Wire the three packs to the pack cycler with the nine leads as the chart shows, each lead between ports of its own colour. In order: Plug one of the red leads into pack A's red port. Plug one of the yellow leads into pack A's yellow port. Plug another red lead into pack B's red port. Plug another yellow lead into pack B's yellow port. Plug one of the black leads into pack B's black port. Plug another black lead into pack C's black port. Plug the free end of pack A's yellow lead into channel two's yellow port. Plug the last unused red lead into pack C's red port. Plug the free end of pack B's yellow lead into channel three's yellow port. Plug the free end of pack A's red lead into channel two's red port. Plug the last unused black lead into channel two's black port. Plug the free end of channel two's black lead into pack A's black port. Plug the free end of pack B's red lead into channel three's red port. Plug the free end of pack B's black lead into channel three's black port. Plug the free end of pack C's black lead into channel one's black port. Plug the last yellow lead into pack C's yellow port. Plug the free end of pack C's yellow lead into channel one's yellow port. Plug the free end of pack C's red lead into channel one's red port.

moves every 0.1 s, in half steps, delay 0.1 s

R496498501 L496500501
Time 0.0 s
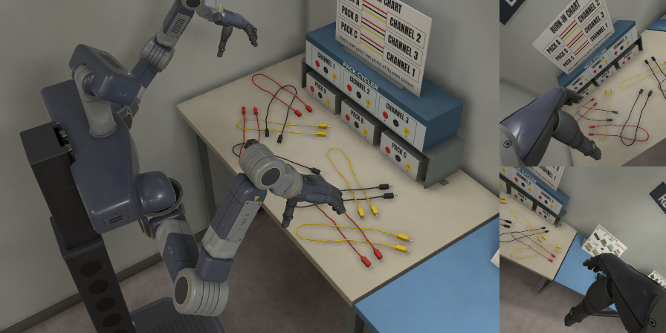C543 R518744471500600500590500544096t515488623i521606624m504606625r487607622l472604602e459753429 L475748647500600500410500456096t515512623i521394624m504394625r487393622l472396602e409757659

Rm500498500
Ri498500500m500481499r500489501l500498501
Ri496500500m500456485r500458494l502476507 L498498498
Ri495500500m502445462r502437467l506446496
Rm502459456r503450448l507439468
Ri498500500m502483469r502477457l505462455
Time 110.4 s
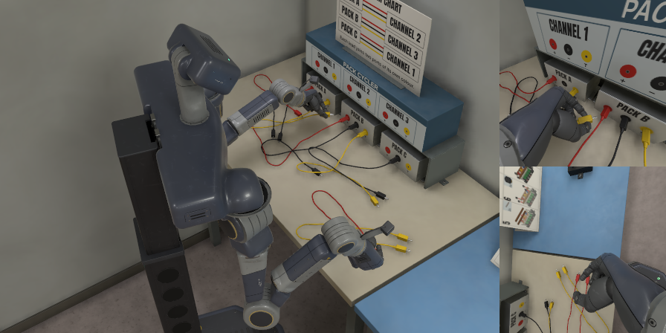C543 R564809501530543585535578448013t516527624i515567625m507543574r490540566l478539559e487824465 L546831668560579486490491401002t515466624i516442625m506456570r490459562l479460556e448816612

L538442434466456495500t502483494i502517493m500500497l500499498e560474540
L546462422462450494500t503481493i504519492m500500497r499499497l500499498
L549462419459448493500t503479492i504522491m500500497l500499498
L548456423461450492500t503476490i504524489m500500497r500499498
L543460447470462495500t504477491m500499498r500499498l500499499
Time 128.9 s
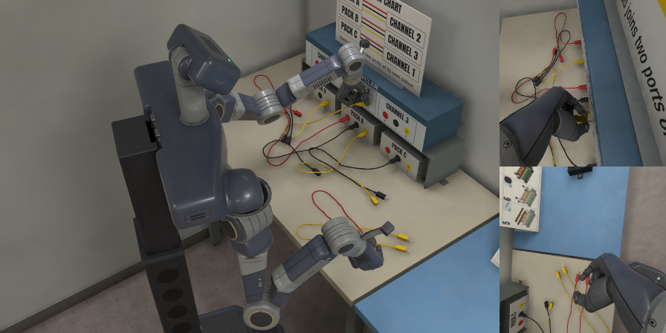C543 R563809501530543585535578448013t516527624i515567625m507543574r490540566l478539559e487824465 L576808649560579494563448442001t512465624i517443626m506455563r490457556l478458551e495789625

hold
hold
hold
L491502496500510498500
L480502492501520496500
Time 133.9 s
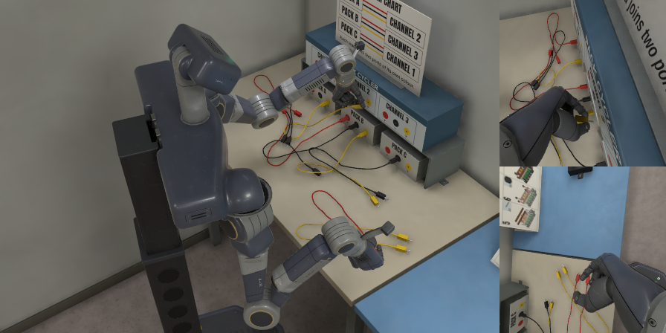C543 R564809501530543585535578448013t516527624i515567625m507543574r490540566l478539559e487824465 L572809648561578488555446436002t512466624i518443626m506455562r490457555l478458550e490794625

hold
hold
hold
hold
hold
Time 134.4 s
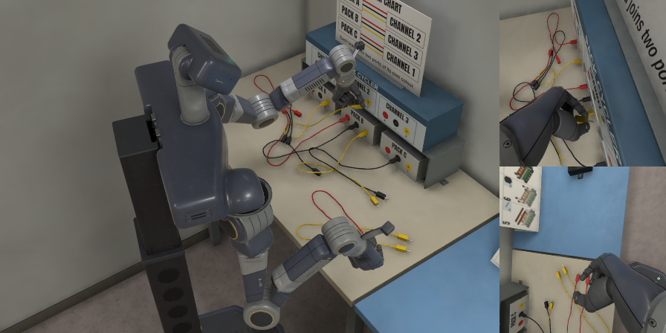C543 R564809501530543585535578448013t516527624i515567625m507543574r490540566l478539559e487824465 L572809648561578488555446436002t512466624i518443626m506455562r490457555l478458550e490794625

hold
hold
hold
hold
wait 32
L492490500t504485496i501516494
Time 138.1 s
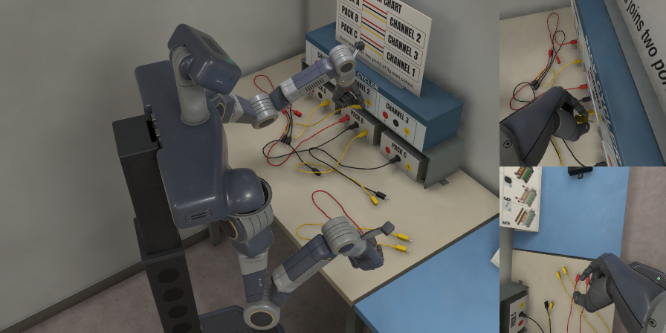C543 R564809501530543585535578448013t516527624i515567625m507543574r490540566l478539559e487824465 L572809648561578488555446436002t512466624i518443626m506455562r490457555l478458550e490794625

L486482501t504487497i500514495
L478474501502502500500t504488497i500512496
L473474498504504501500t504489497i501511496
L480506484517514502500m500500501r500500501l500500501
L492544465531524501500t503490498i502510497e464540488
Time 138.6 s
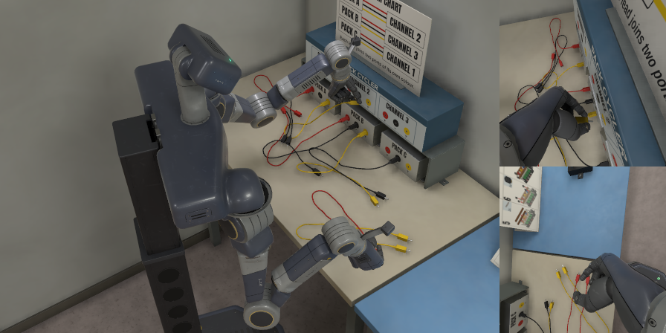C543 R564809501530543585535578448013t516527624i515567625m507543574r490540566l478539559e487824465 L568804648561578488555447435003t513467625i516443626m507455562r490457555l478458550e488793627

L501574449539530501500i501510497m500500502r500501502e454554478
L505592439544534502500t502489497i501511497e449558466
L505600433544536502500t502488497i501512496e448556461
L506602435543534500500t502487496i502514495m500500499r500499499e449550458
L506598443537530502500t502486496i502515495e457542463
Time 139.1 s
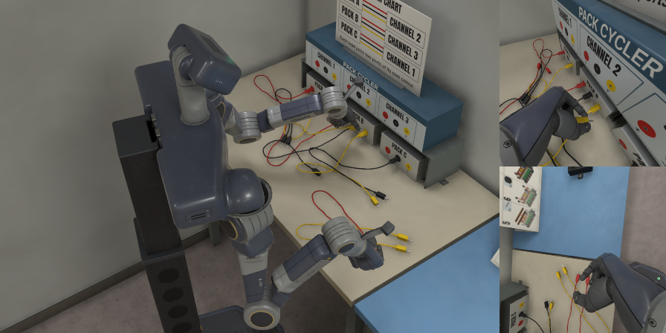C543 R564809501530543585535578448013t516527624i515567625m507543574r490540566l478539559e487824465 L568828633558582502529481406003t513467625i516443627m507455565r490458557l478458551e473810617

L502588454531526501500t502485495e466530469
L500570473518516500500t502486496i502513496m500500499e477518479
L500550490t502487496r500500499l500500499
L498532498t502491498i501510497r500501500l501500500
L498518498m500501502r500501501l501501501
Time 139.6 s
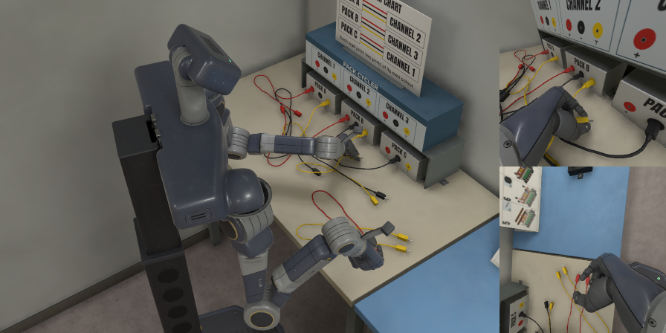C543 R564809501530543585535578448013t516527624i515567625m507543574r490540566l478539559e487824465 L569847625558581508514500401003t513466625i516443627m507455563r490457556l478458551e467815612

Lm500501503r500501502l501501502
L498504500500500500500t502489497i502510497
L498504500t502488497i502511497
Lt502487496i502513496m500500499
L500500500500500500500t502486496i502514495m500499498r500499499l500499499
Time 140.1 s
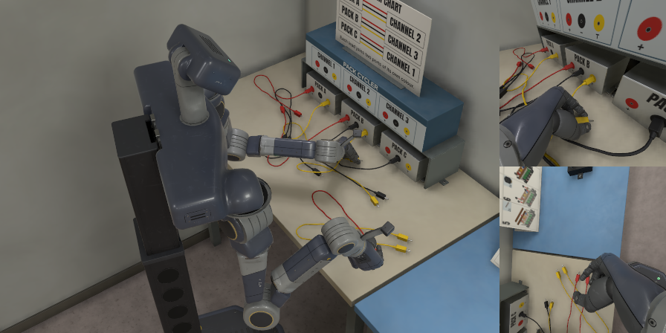C543 R564809501530543585535578448013t516527624i515567625m507543574r490540566l478539559e487824465 L569849625559581508513500401003t514467625i516443627m507456566r490458558l479459553e467815611

Lr500499498
Lm500499498
L498500500l500500499
hold
hold
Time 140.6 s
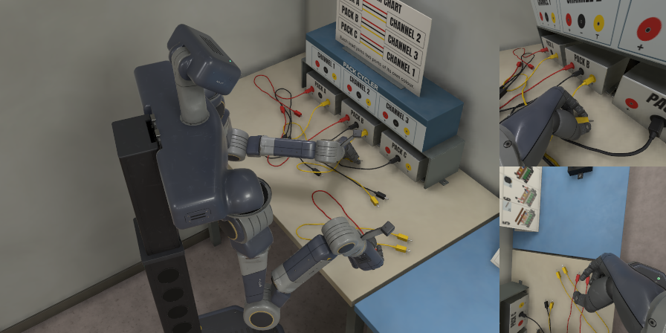C543 R564809501530543585535578448013t516527624i515567625m507543574r490540566l478539559e487824465 L569849625559581508513501401003t514467625i516443626m507455563r490457557l478458551e467815611

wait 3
Lt502488496i502511496m500501501l500500501
L498502500t501496498i500502498m500500502r500502503l500500503
Lt501504499i499493499m500502508r500501505l501502507
Lt501506499i499490499m500501506r500502508l501502504
Lt501506500i499490500l500501502
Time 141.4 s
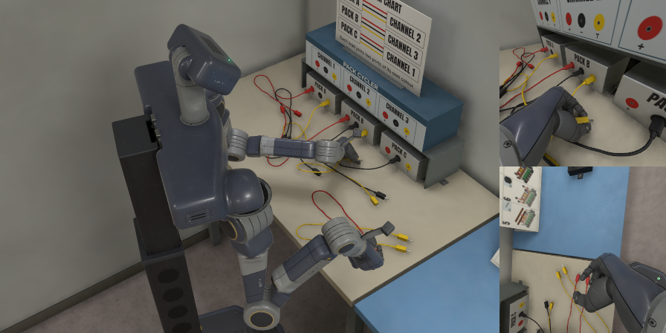C543 R564809501530543585535578448013t516527624i515567625m507543574r490540566l478539559e487824465 L569849625559581508513500401005t514468624i516442626m507456566r490459559l478459554e466815611

Li499494500m500500502r500501504l500500502
L498498498t500501500i500499500m500500502
hold
Lm499500502l500500501
Lm499500502
L498492500m500500502
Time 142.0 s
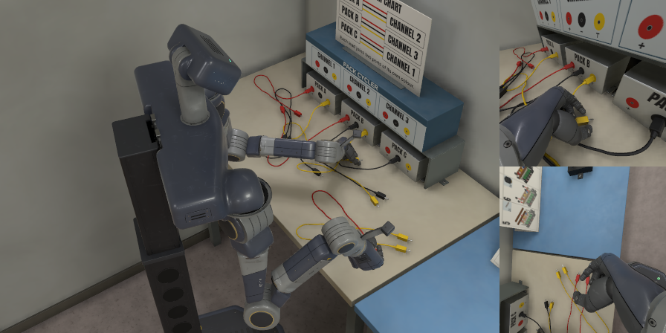C543 R564809501530543585535578448013t516527624i515567625m507543574r490540566l478539559e487824465 L569849625559581508514500401013t515473624i515433625m506456572r490460566l478460559e466816611

L498486500
L498470498m500500501l501501501
L495452497
L482446492498500502500
L464452486e486502501
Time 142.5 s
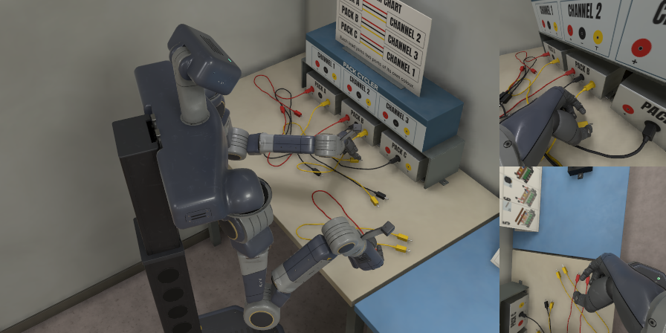C543 R564809501530543585535578448013t516527624i515567625m507543574r490540566l478539559e487824465 L568841625558581508513500401013t515473624i515433625m506457574r490460566l479461560e467815612

L462478486e476508493
L471512488e474512485
L482526494
L493518497
L498508498
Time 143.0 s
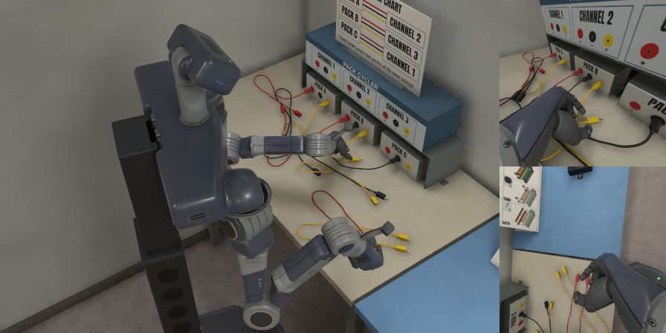C543 R564809501530543585535578448013t516527624i515567625m507543574r490540566l478539559e487824465 L561841622558581508514500401013t515473624i515433625m506457574r490460566l479461560e461817609

hold
hold
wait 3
L498500502
hold
hold
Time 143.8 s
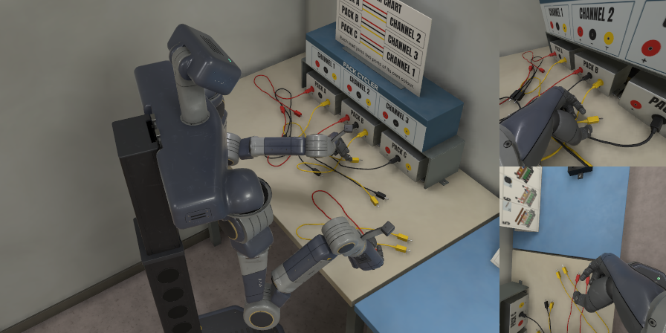C543 R564809501530543585535578448013t516527624i515567625m507543574r490540566l478539559e487824465 L561841622558581508514500401013t515473624i515433625m506457574r490460566l479461560e461818609

hold
L503504503500506500500
L510512510500514498500
L513518513500518498500
L516522515500518498500
L514524509500512500500
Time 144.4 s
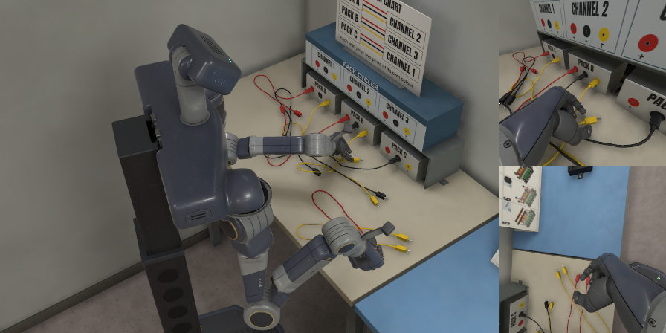C543 R564809501530543585535578448013t516527624i515567625m507543574r490540566l478539559e487824465 L563844624559581503505500400013t515473624i515433625m506457574r490460566l479461560e458818609

L509522502
L506518499
L504514499
hold
hold
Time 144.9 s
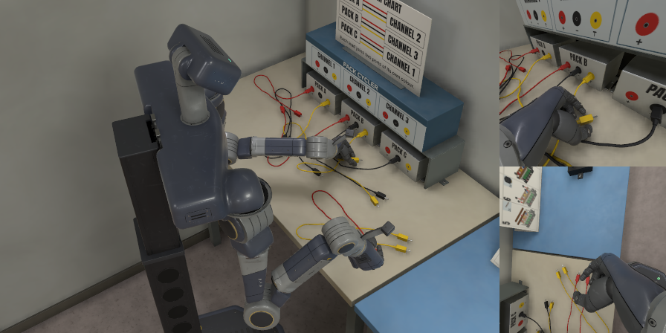C543 R564809501530543585535578448013t516527624i515567625m507543574r490540566l478539559e487824465 L566850625559581500500500400013t516473624i515433625m506457574r490460566l479461560e459817610

hold
Lt499497500i499504500
L498500498t499496500i500505500
Li500505500
Lt500496500i501506500
Li500505500
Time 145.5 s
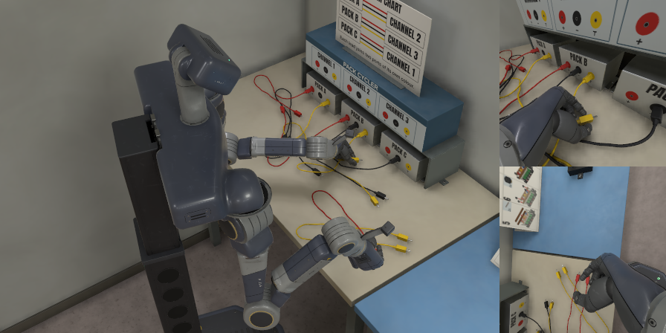C543 R564809501530543585535578448013t516527624i515567625m507543574r490540566l478539559e487824465 L566850625559581500500500400007t516469624i516438626m506457574r490460566l479461560e459817610

L498498500t499496500i500506500
L498490500t499496500i500506500e504496509
L498476500t500495499i501506498e505494513
L498452502495496497500t501486496i503515495m500500497r500499498l500500498e509492514
L497430507491490496500r500500497l501500497e519488518
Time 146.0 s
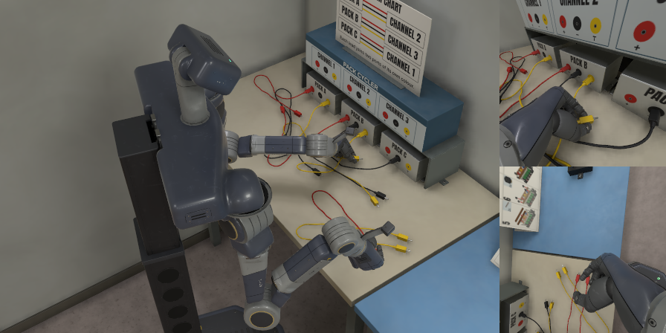C543 R564809501530543585535578448013t516527624i515567625m507543574r490540566l478539559e487824465 L566846625559581499500499400003t515468625i516443626m506457574r490460566l479461560e459817611

L496408517482482494500m500500497e529480526
L494398526473474492500m500500497r500500497l501500497e538474532
L490410535465468492500t502484495i502516494m500500497r500500497
L489428541460464489500t502482494i502518493m500500497l500500497
L488436546458460487500t503479493i503521491m500500497r500500497
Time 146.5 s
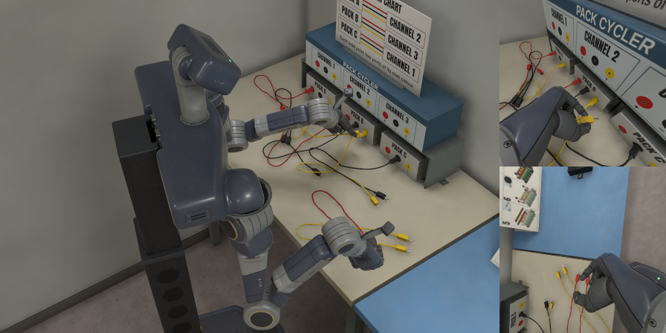C543 R564809501530543585535578448013t516527624i515567625m507543574r490540566l478539559e487824465 L565820633566575494525471408002t514467624i517444626m506456568r491460561l479461555e469811618

L488438546459460489500t503477491i503523489m500500497l500500498
L497446542467468491500t504474490i505525488m500500497r499499497l500499498e537466526
L510458535476476493500t504473489i505526487m500500497e532466525
L520478526t504477491i504523489
L525494519498496498500t503484495i502515494m500499498r500499499l500499499
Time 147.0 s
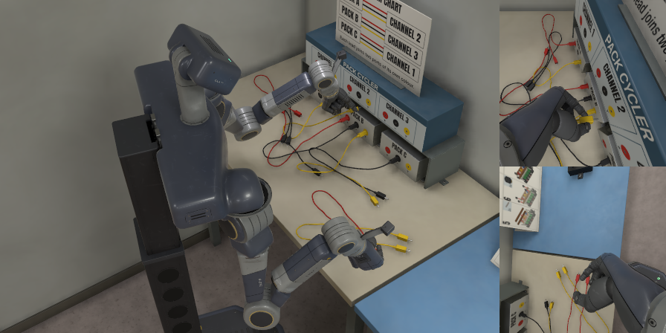C543 R564809501530543585535578448013t516527624i515567625m507543574r490540566l478539559e487824465 L566808643573568493544445429001t513466624i517444626m506456564r490459557l479460552e476804623

L517500512t503488496i502513495
L508500506r500499499l500499499
Lr500499499l500499499
Lr500498499
L498498498
hold
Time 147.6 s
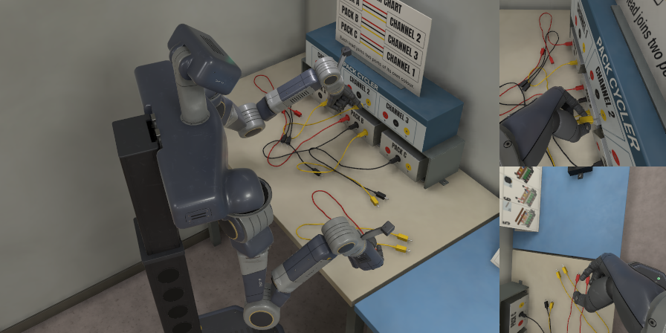C543 R564809501530543585535578448013t516527624i515567625m507543574r490540566l478539559e487824465 L569808646573568494544445429003t514467624i516444626m506455563r490457556l478459551e479802624

hold
hold
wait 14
L502500502497496505500
L507500503495490507500
L509500502495488507500
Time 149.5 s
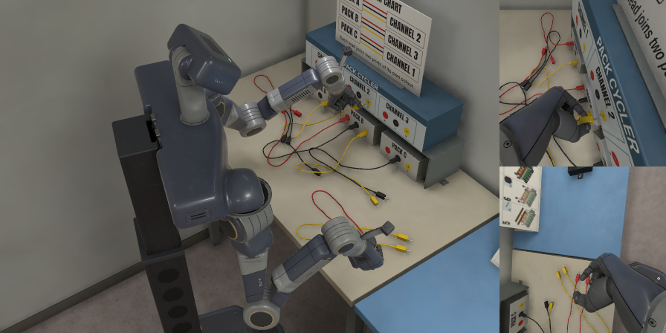C543 R564809501530543585535578448013t516527624i515567625m507543574r490540566l478539559e487824465 L570809646572570495548445432003t514467624i516444626m506455563r490457556l478459551e482800625

L507500503495488507500
L507498503497492505500
L507498505
L507498505
L507498505
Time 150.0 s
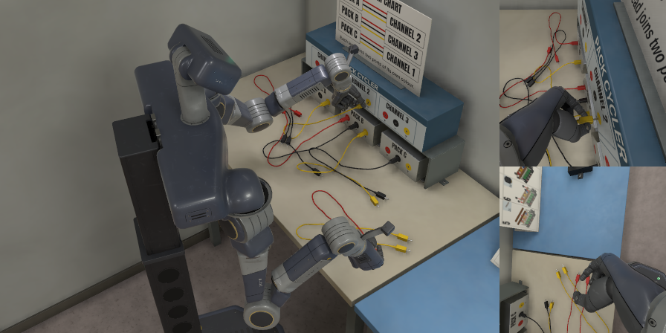C543 R564809501530543585535578448013t516527624i515567625m507543574r490540566l478539559e487824465 L572809648569572497554446436003t514467624i516443626m506455563r490457556l478459551e486797625

Lt504486496i502514495
Lt505484495i503517493
Lt506481494i504520492
L504500501t506479493i504522490
Lt506477492i502525489
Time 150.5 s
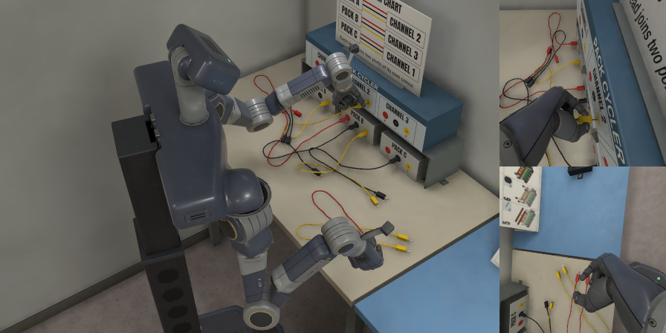C543 R563809501530543585535578448013t516527624i515567625m507543574r490540566l478539559e487824465 L573809648569572497554446436000t512465624i522444626m506455563r490457556l478459551e486797625

Lt506477490i498526487
Lt508477491
Lt508480492i502523489
Lt508488497i501516494
Lt508490498i500513495
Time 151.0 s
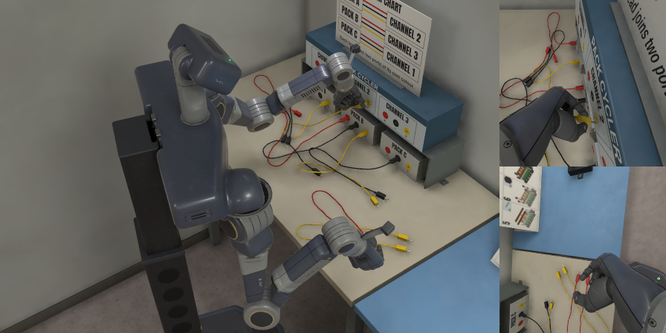C543 R564809501530543585535578448013t516527624i515567625m507543574r490540566l478539559e487824465 L573809648569572497554446436000t508464623i518444626m506455563r490457556l478459551e486797625

L490498494
L486500491
L484500491
L488498492t504486496i502512496
L492498494
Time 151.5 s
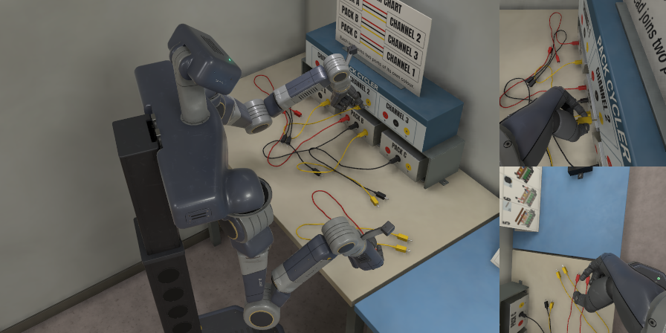C543 R564809501530543585535578448013t516527624i515567625m507543574r490540566l478539559e487824465 L571809647569572498554446436002t511467624i516444626m506455563r490457556l478459551e485798625

L497498497
hold
Lt503487496i502513495
hold
hold
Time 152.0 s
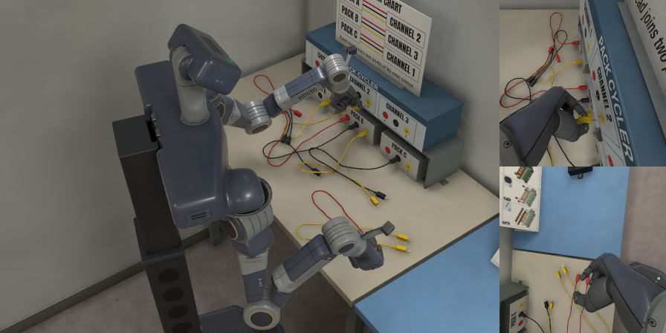C543 R564809501530543585535578448013t516527624i515567625m507543574r490540566l478539559e487824465 L570809647569572497554446436002t510466624i516443626m506455563r490457556l478459551e485798624

hold
hold
Lt503488496
hold
hold
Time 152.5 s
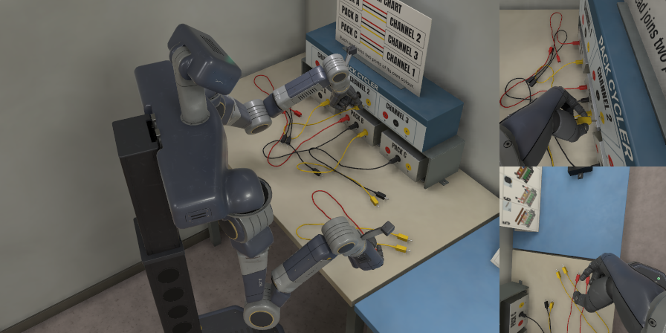C543 R564809501530543585535578448013t516527624i515567625m507543574r490540566l478539559e487824465 L570809646569572497554446436002t509466624i516443626m506455563r490457556l478459551e485798624

hold
hold
hold
Lt503488497
hold
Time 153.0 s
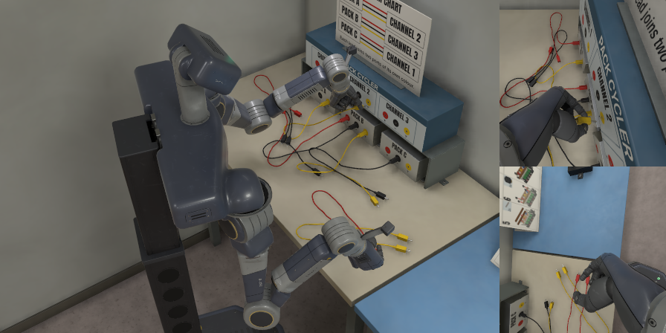C543 R564809501530543585535578448013t516527624i515567625m507543574r490540566l478539559e487824465 L570809646569572497554446436002t508466623i516444626m506455563r490457556l478459551e485798624

hold
hold
hold
hold
L502496502498498502500
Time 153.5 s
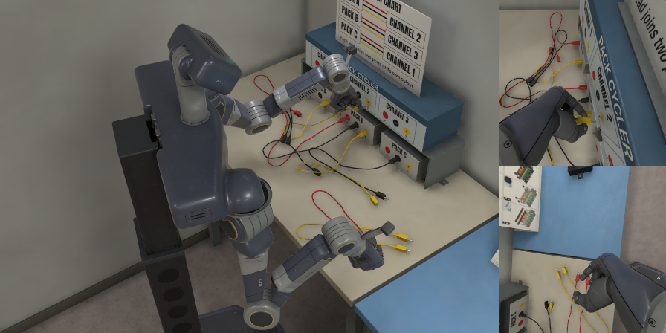C543 R564809501530543585535578448013t516527624i515567625m507543574r490540566l478539559e487824465 L570809646569572497554446436001t507466623i516444626m506455563r490457556l478459551e485798624

L507494505498496502500
L510494506498496502500
L508498506
L505500503
L502500502
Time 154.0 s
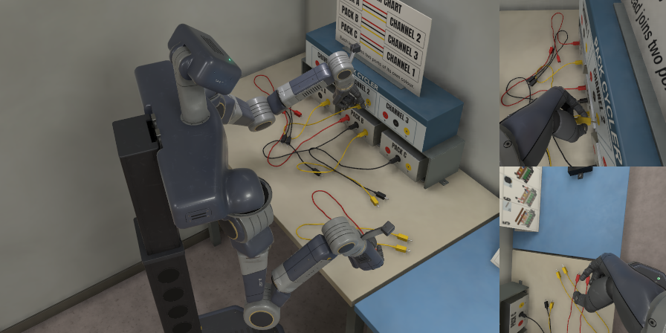C543 R564809501530543585535578448013t516527624i515567625m507543574r490540566l478539559e487824465 L573809648568574498557446438001t507466623i516444626m506455563r490457556l478459551e488796625

L500502502
L500502500
L498504498
L497504497
L500502498
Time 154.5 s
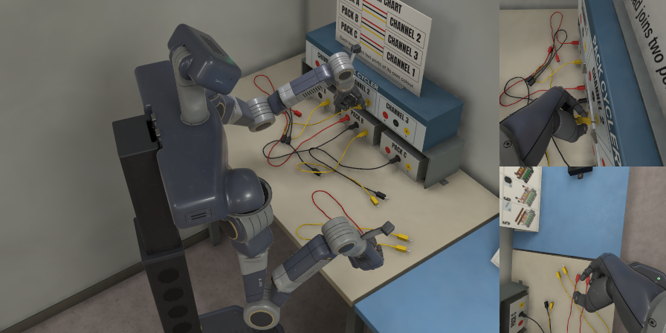C543 R564809501530543585535578448013t516527624i515567625m507543574r490540566l478539559e487824465 L573810648568573498557446438001t507466623i516444626m506455563r490457556l478459551e488796625

L500502498
L498502500e497498505
L496500501e495498507
hold
L496494501
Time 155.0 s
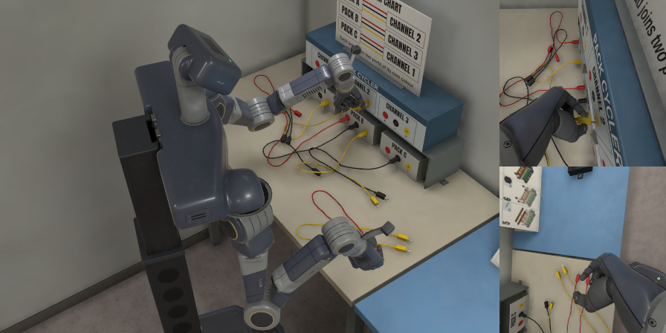C543 R564809501530543585535578448013t516527624i515567625m507543574r490540566l478539559e487824465 L573811648568573498557446438001t507466623i516444626m506455563r490457556l478459551e487796625

L498492500
L498492500
L498492498
L500492498
L502494498
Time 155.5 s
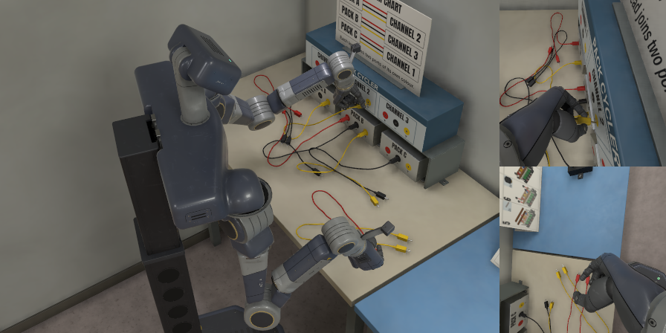C543 R564809501530543585535578448013t516527624i515567625m507543574r490540566l478539559e487824465 L573809649568573498557446438001t507466623i516444626m506455563r490457556l478459551e487796626

L502496500
L502498500
Lt509488498
hold
Lt510487497i503514495
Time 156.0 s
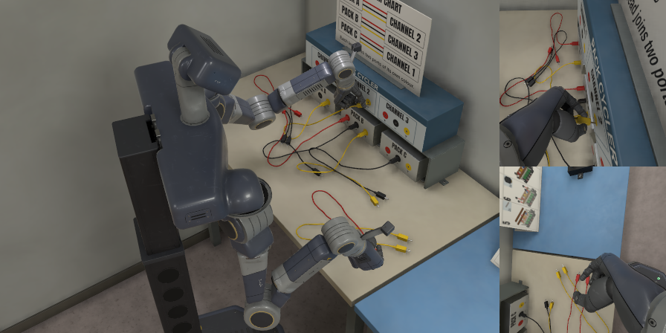C543 R564809501530543585535578448013t516527624i515567625m507543574r490540566l478539559e487824465 L574808649568573498557446438001t507465624i516444626m506455563r490457556l478459551e488795626

Lt510484495i503517493
Lt509481494i503520492
Lt509479493i503522491
Lt510477492i504524489
Lt510475490i503527487
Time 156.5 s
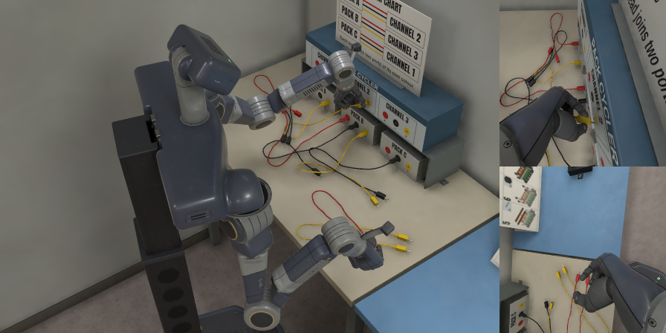C543 R564809501530543585535578448013t516527624i515567625m507543574r490540566l478539559e488824465 L573809649568574498557446438000t507464623i517444626m506455563r490457556l478459551e488795626

Li505527487
L500498498
L492498494
L486498491
L484500491t510481494i503520492
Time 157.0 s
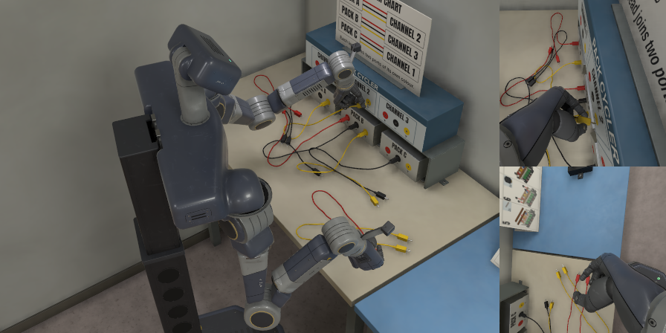C543 R564809501530543585535578448013t516527624i515567625m507543574r490540566l478539559e488824465 L572808648568573498557446438000t506464623i517445626m506455563r490457556l478459551e487796625

L486498493t510488497i502513495
hold
hold
Lt506487497
hold
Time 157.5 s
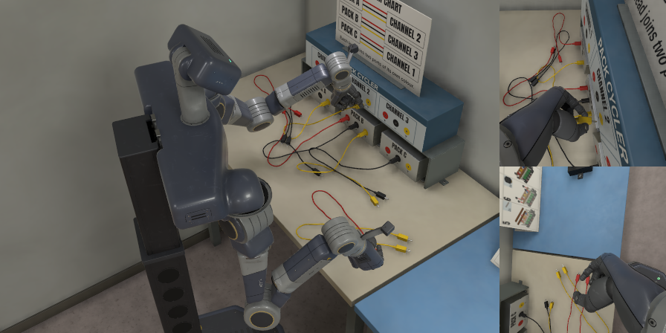C543 R564809501530543585535578448013t516527624i515567625m507543574r490540566l478539559e487824465 L571808647568573498557446438002t510466624i517444626m506455563r490457556l478459551e486797625

hold
hold
hold
Lt504486496
hold
hold
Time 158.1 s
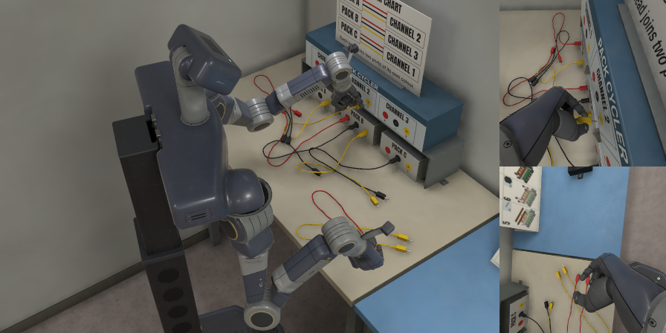C543 R564809501530543585535578448013t516527624i515567625m507543574r490540566l478539559e487824465 L571808647568573498557446438002t509466624i517444626m506455563r490457556l478459551e486797625

hold
hold
hold
Lt503486496
hold
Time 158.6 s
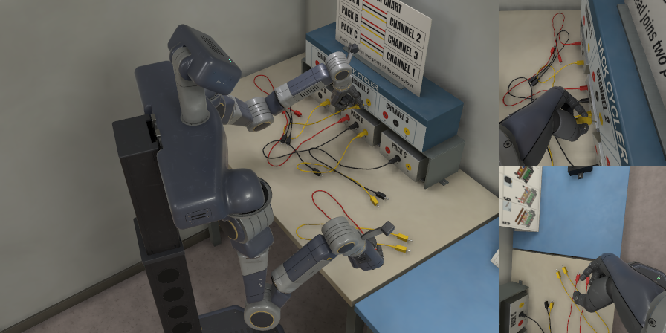C543 R564809501530543585535578448013t516527624i515567625m507543574r490540566l478539559e487824465 L571808647568573498557446438001t509466624i517444626m506455563r490457556l478459551e486797625

hold
hold
hold
hold
hold
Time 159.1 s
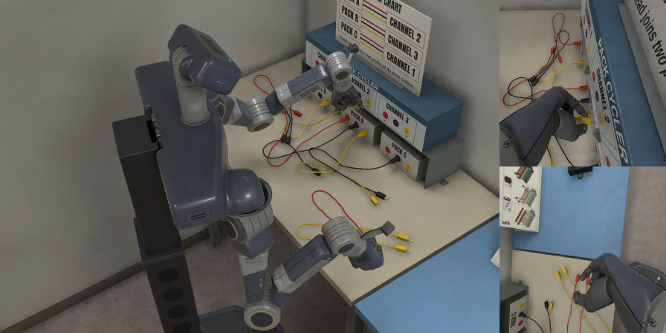C543 R564809501530543585535578448013t516527624i515567625m507543574r490540566l478539559e487824465 L571808647568573498557446438001t506466624i517444626m506455563r490457556l478459551e486797625

R499502523
R499506549 Lt505490497i501511496
R498510582 Lt506491498i501509497
R500512607 L498500498t506492499i501508498m500500501r500500501l500500501
R500512617 Lt506493499i501507498m500500502r500501502l501500502
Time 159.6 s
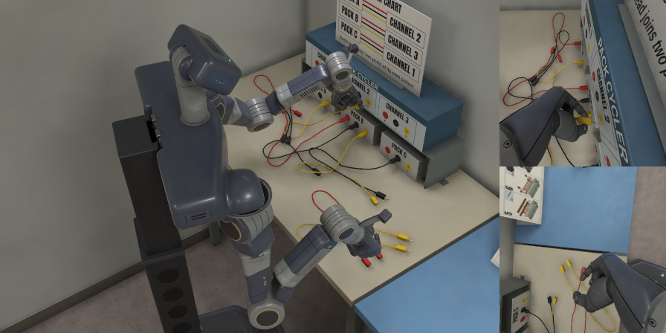C543 R564811519529543585535578448013t516527624i515567625m507543574r490540566l478539559e491824466 L571808647568573498557446438002t508466624i517444626m506455563r490457556l478459551e486797625

R500512619 Li500507498m500500503
R500514619e578480501 Lt505494499r500501502l501501502
R499514619e585474513 Lm500501502r500501502l500501502
R498512617e585470532 Lm500501502
R500512619e581468547
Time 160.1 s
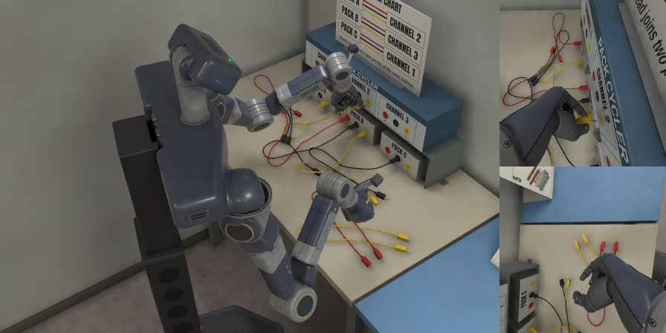C543 R565815552530543585535578448013t516527624i515567625m507543574r490540566l478539559e512818469 L571809647568573498557446438002t510467625i516443626m506456567r490458559l478460554e486797625

R500512619e572466562 Lr500500501
R500512619e549472579
R502512616e523478593
R501512613e509480594
R500508588e501482576
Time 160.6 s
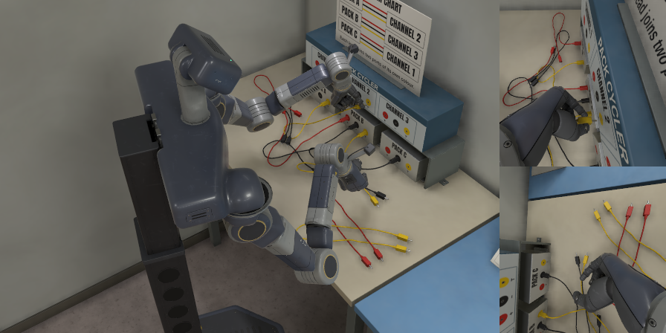C543 R565819583529543585535578448013t516527624i515567625m507543574r490540566l478539559e523812486 L571809647568573498557446438002t510467625i516443626m506456567r490458560l478460554e486797625

R499504560e501484551
R500502527 L499496496
hold
R501498496
hold
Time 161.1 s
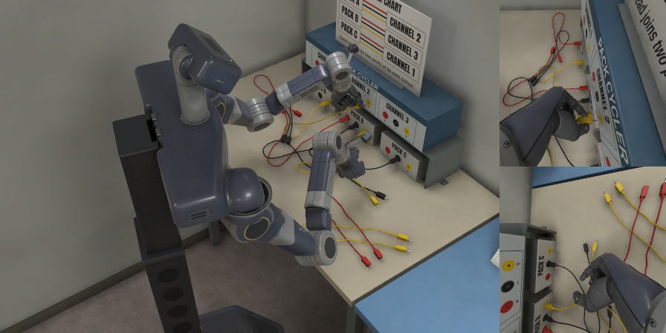C543 R566820594530543585535578449013t516527624i515567625m507543574r490540566l478539559e523809498 L571808647568573498557446438002t510467625i516443626m506456567r490458560l478460554e486797625

hold
hold
hold
hold
R499498494 L499498494
hold
